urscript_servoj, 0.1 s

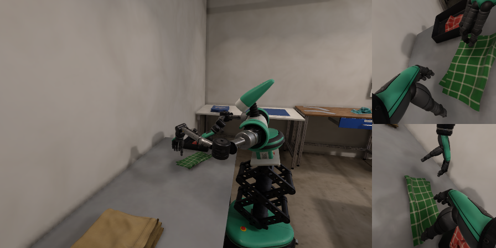R joints 98 21 -85 123 47 -82 74, 417 104 96, 8 5 -100, 87 49 10, 94, tips 15 -8 124, 21 102 126, 4 101 125, -13 102 121, -28 99 105. L joints 100 67 -80 98 99 -68 -24, 555 273 106, -3 12 -99, -61 78 12, 94, tips 14 8 124, 21 -101 125, 4 -101 125, -13 -102 121, -28 -101 104. Torso joints 167. Base. Camera 23 1377 681, 38 -88 -29, -92 -40 -1
servoj([1.7055, 0.3616, -1.4894, 2.1455, 0.8187, -1.4257, 1.2880]) # right
rq_move(5) # right
set_thumb([0.015, -0.008, 0.124]) # right
set_index([0.021, 0.102, 0.126]) # right
set_middle([0.004, 0.101, 0.125]) # right
set_ring([-0.013, 0.102, 0.121]) # right
set_little([-0.028, 0.099, 0.105]) # right
servoj([1.7437, 1.1759, -1.4033, 1.7064, 1.7307, -1.1850, -0.4214]) # left
rq_move(6) # left
set_thumb([0.014, 0.008, 0.124]) # left
set_index([0.021, -0.101, 0.125]) # left
set_middle([0.004, -0.101, 0.125]) # left
set_ring([-0.013, -0.102, 0.121]) # left
set_little([-0.028, -0.101, 0.104]) # left
set_torso([0.167])
set_base([0.000, 0.000, 0.0000])

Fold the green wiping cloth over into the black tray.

servoj([1.7035, 0.3697, -1.4783, 2.1117, 0.8654, -1.3450, 1.1638]) # right
set_index([0.021, 0.101, 0.126]) # right
set_ring([-0.013, 0.102, 0.122]) # right
set_little([-0.028, 0.101, 0.104]) # right
servoj([1.7204, 1.1294, -1.3795, 1.6673, 1.8048, -1.1977, -0.5727]) # left
rq_move(7) # left
set_thumb([0.015, 0.008, 0.125]) # left
set_ring([-0.013, -0.102, 0.122]) # left
set_little([-0.027, -0.101, 0.104]) # left
set_base([0.000, 0.000, -0.0001])
